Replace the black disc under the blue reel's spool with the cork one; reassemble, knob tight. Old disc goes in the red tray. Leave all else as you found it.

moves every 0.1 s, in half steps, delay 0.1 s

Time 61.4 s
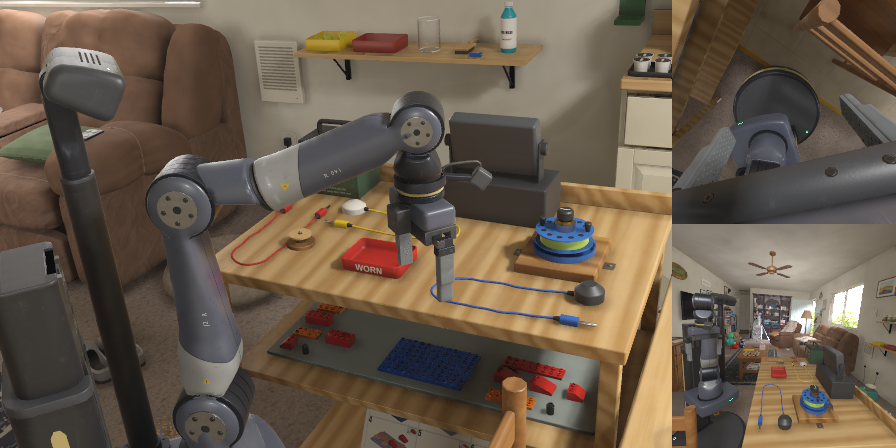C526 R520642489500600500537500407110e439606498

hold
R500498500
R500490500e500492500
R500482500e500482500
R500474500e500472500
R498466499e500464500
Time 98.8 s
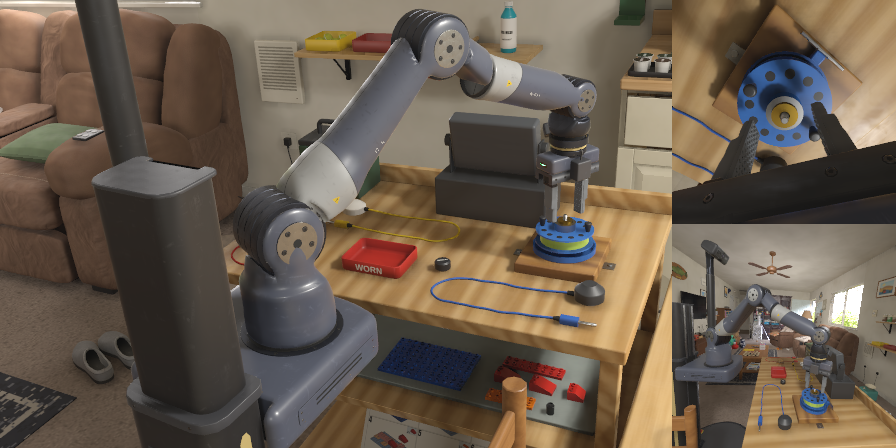C526 R596668584500600500590500544056e530572546

R498516499
R498504499
hold
R498498499500500500460
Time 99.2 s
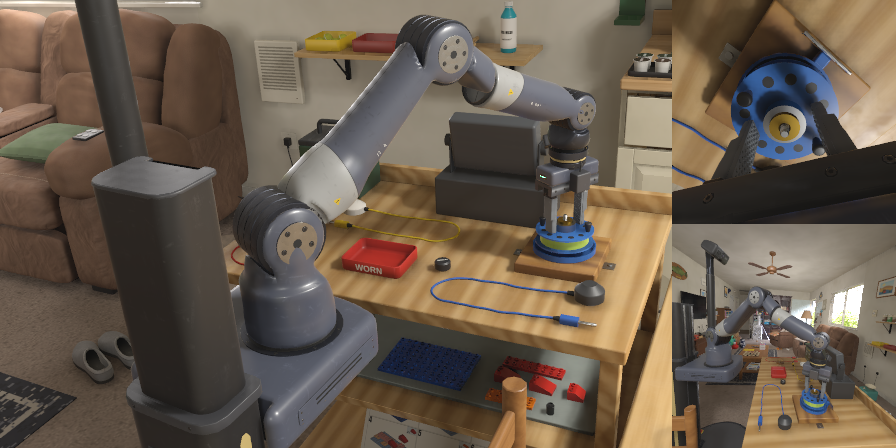C526 R596673584500600500590500544056e532574546

R498498499500500500460
R499498497500500500460
R499498497500500500460
R499498497500500500490
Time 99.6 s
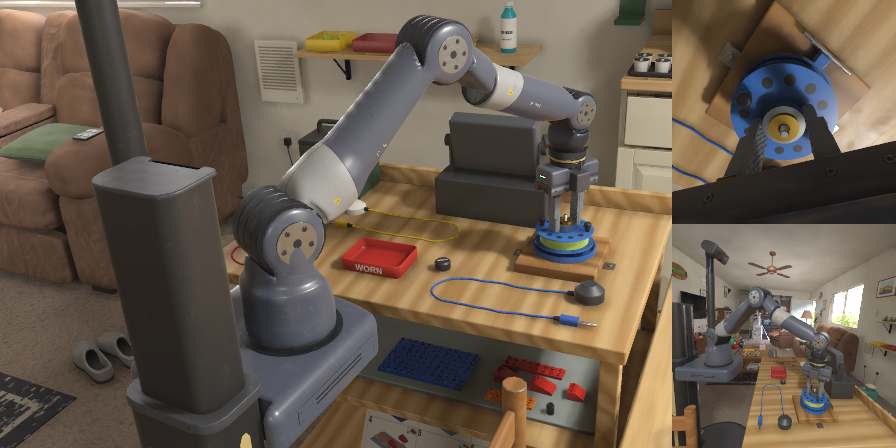C526 R596673584500600500590500544039e532574546

R498498499500500500490
R498498499500500500490
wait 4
R498482499
R498466499
R499450497
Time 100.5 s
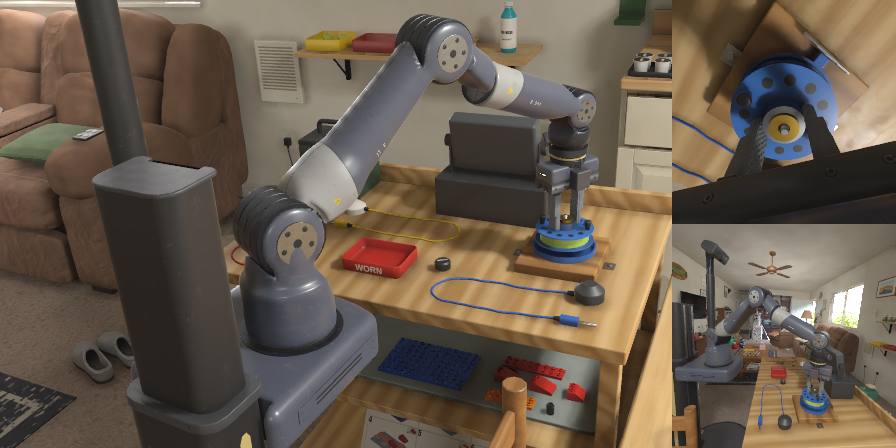C526 R596671584499600500590501544039e531573546

R499442497
R499436497
R493440501
R472454511500508500500
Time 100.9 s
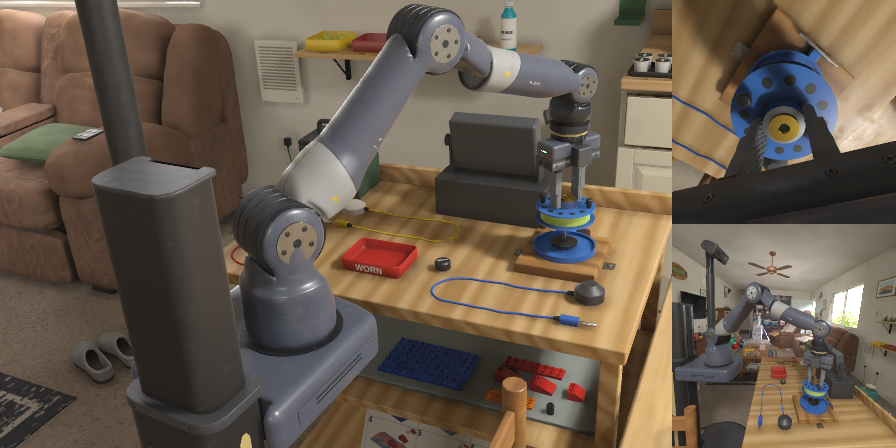C526 R596659584500600500590500544039e529569545

R448472523500518500500
R430494532500522500500
R420512536500524500500
R417522537500524500500
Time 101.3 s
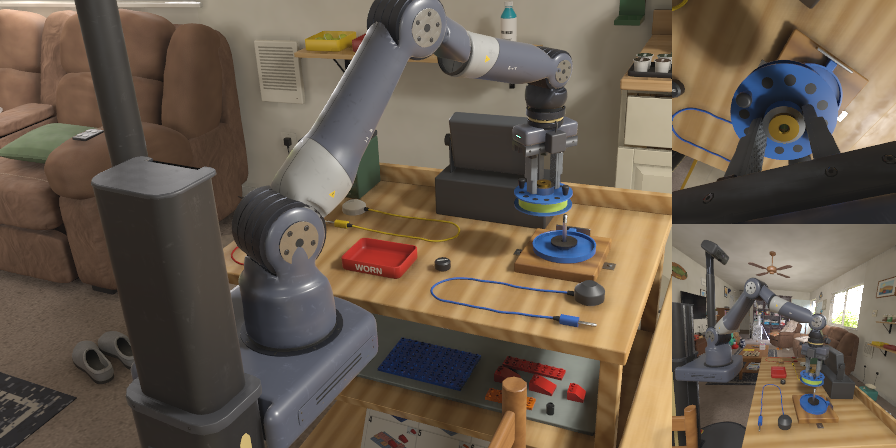C526 R584655590500600500595500532039e522563545

R419526538500524500500
R420532536500524500500
R425540534500524500500
R437554527502524501500
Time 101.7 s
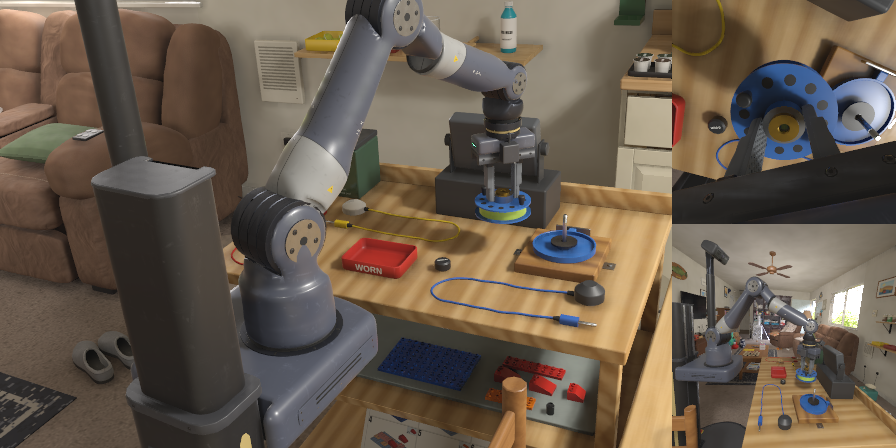C526 R566662598500600500599500514039e514559549

R454566520502522501500
R472566511500520500500
R485558504500516500500
R496542500
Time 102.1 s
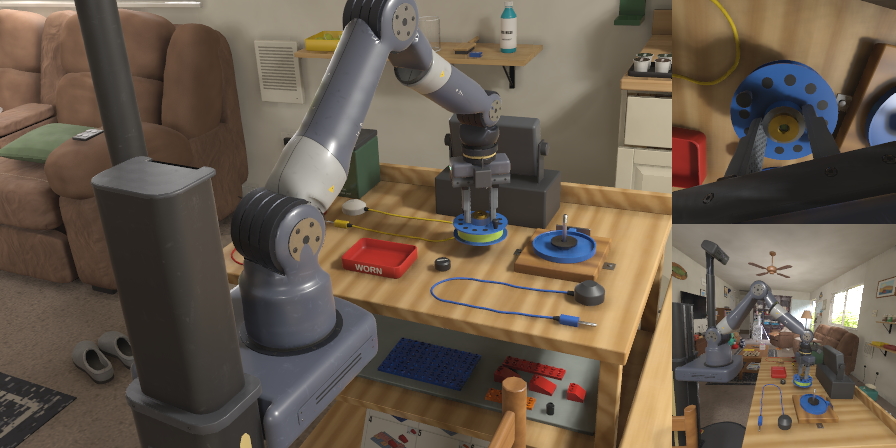C526 R558676602500600500600500498039e512562555

R498528499500502500500
R499520497
R499512497
R499506497
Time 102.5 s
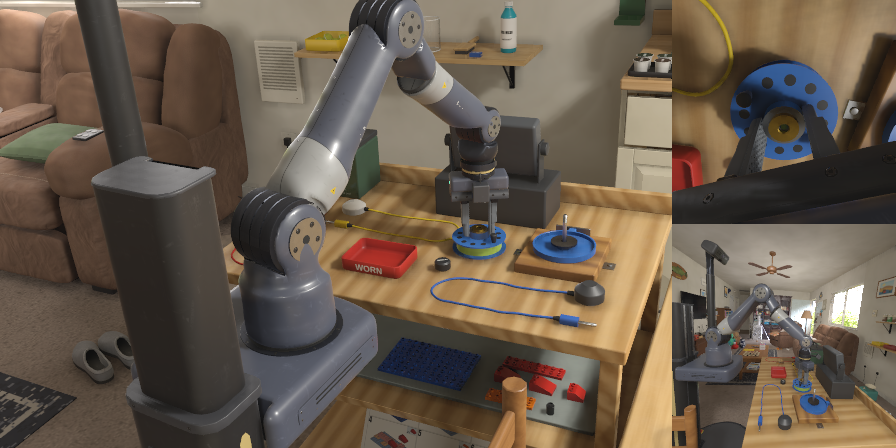C526 R558683602500600500600500496039e515566558

R499504497
hold
hold
R499502497500500500517
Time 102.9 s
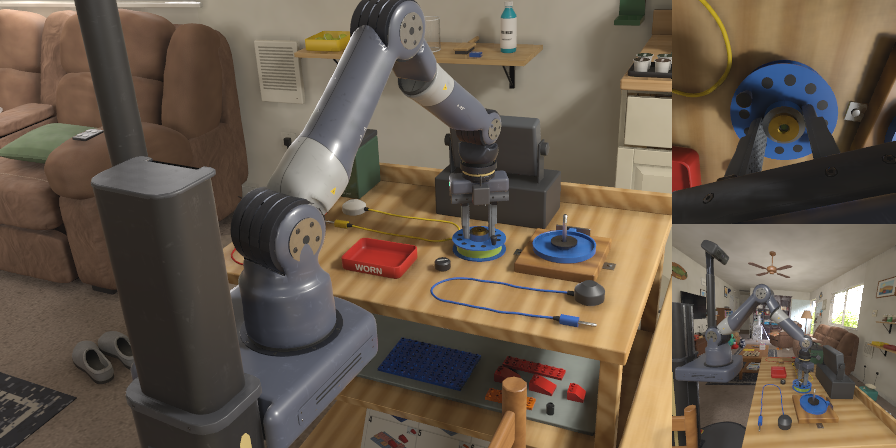C526 R558683602500600500600500496039e515567558

hold
hold
hold
R500492500
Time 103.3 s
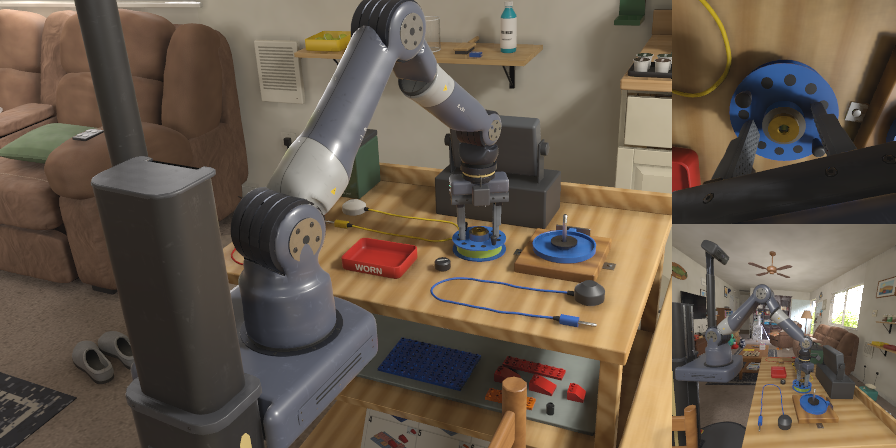C526 R558684602500600500600500496056e515567558

R500482500
R498470499
R499460497
R513452491500500500510
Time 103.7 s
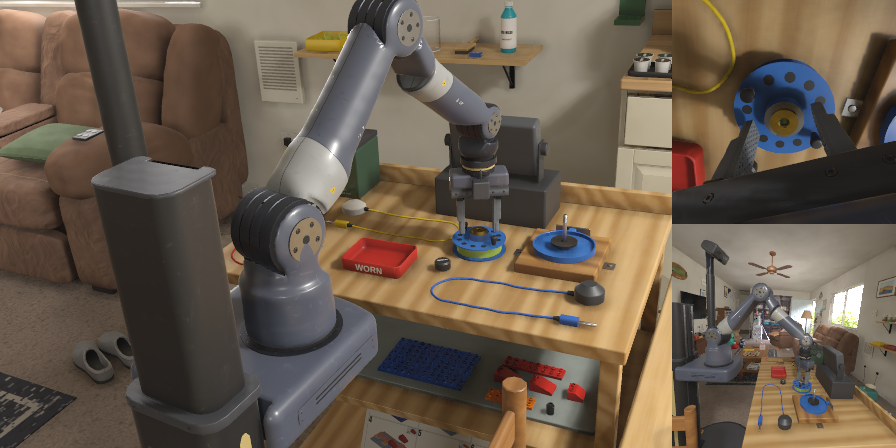C526 R558679602500600500600500496056e514565557

R537446480
R562446470
R578458461
R587468456
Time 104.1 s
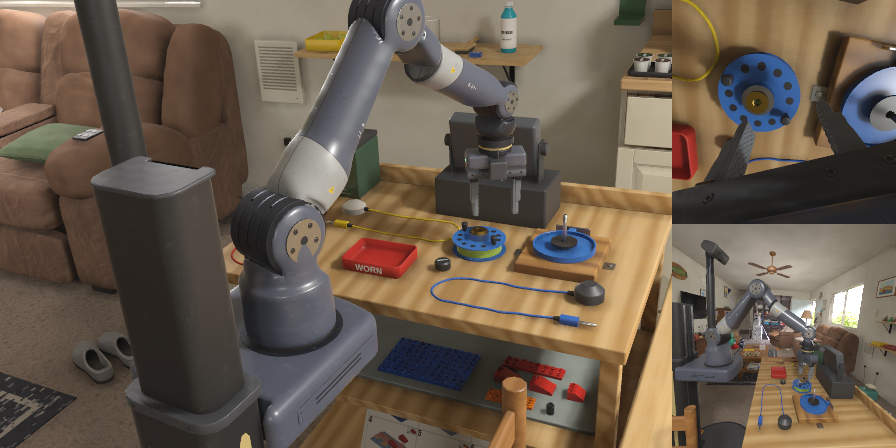C526 R567669598500600500600500496066e515562552

R589472455
R589474457
R581480458
R567490464
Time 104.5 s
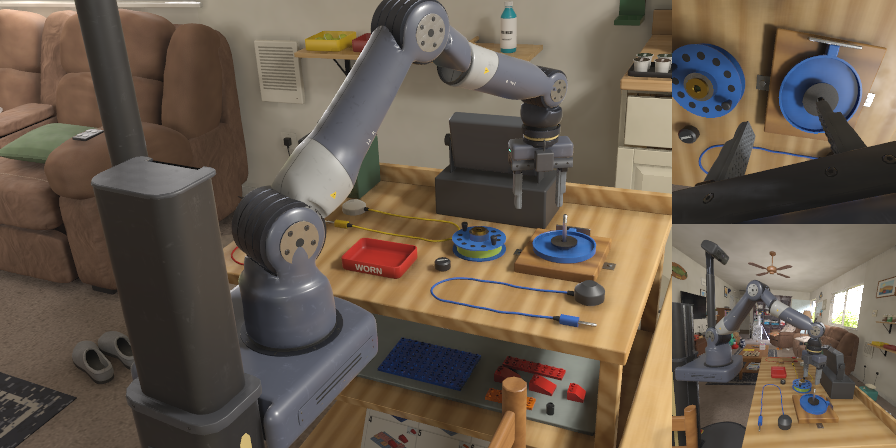C526 R586663589499600500600501496066e523565547

R548504475
R527510487
hold
hold
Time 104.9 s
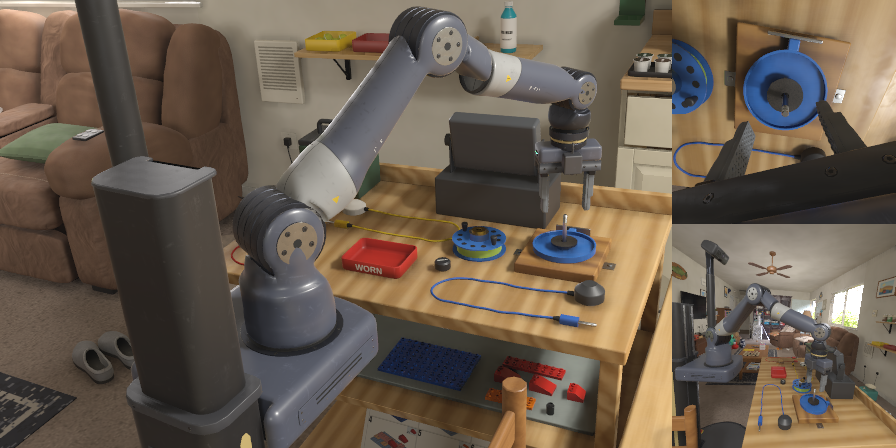C526 R596664584499600500600501496066e529570545

hold
hold
R498522499
R498546499
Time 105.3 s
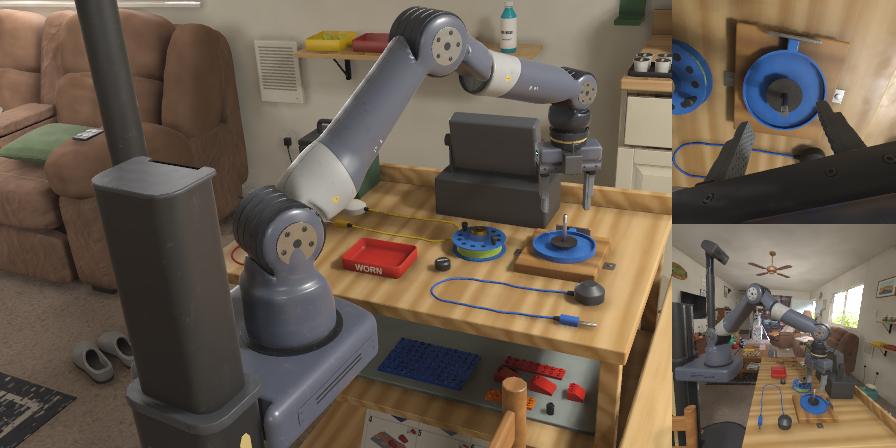C526 R596664584500600500600500496066e529570545

R498562499
R498566499
R498560499
R499542497
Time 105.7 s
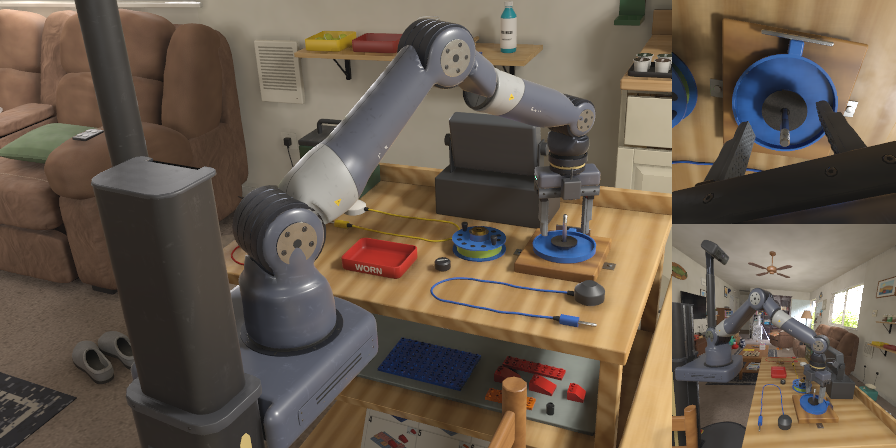C526 R596678584499600500600501496066e533575547

R499520497
hold
R498498499
R498498499501500498497
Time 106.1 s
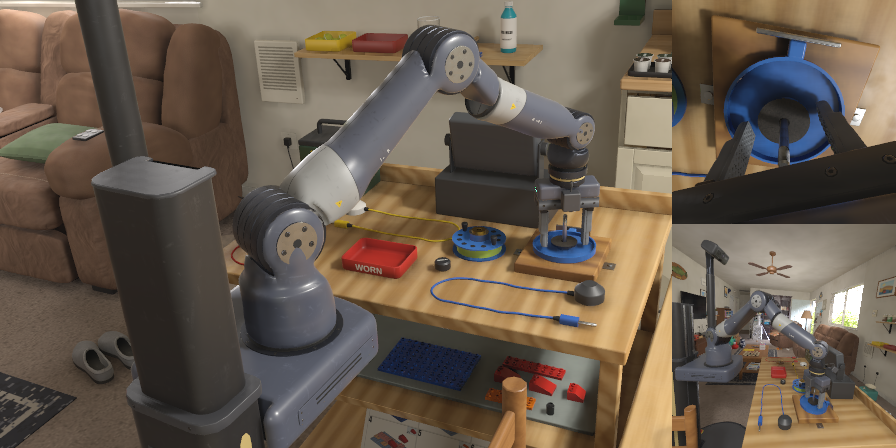C526 R596682584500600500600500496066e534578548

hold
R498498499500500500497
R498498499500500500497
hold
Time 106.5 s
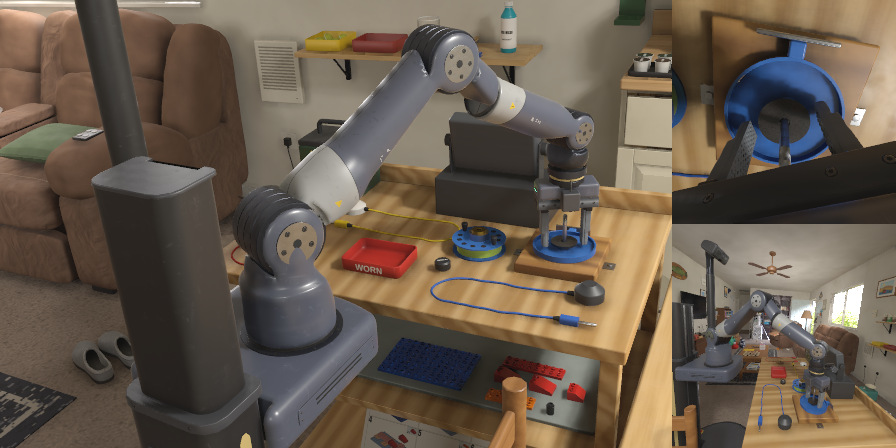C526 R596682584500600500600500496060e534578548

R498498499500500500497
hold
R499498497500500500497
hold
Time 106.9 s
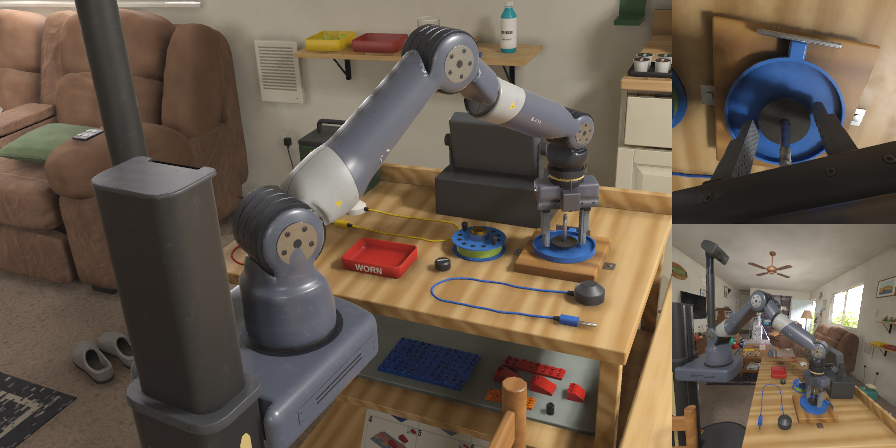C526 R596682584500600500600500496054e534578548

R499498497500500500497
hold
R498498499500500500497
hold
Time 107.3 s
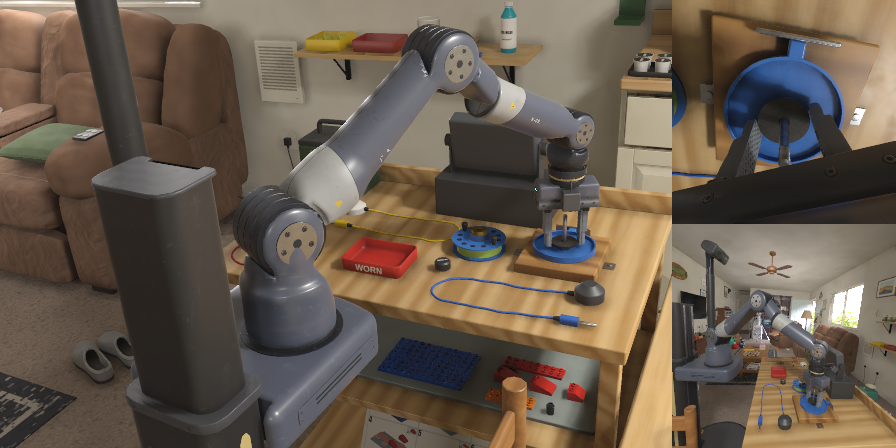C526 R596682584500600500600500496049e534578548

R498498499500500500497
hold
R498500499500500500497
R498496499
R498482499
R498464499
R498448499
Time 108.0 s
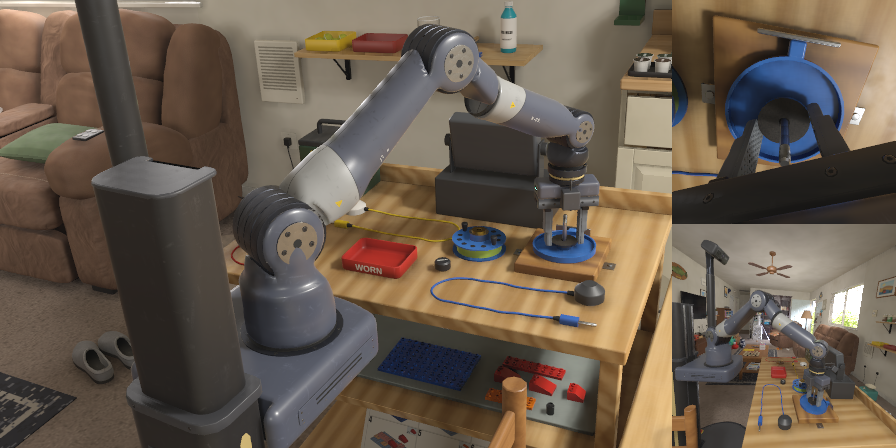C526 R596681584500600500600500496049e534577548

R498438499
R498436499
R494438499
R466452501500500500497
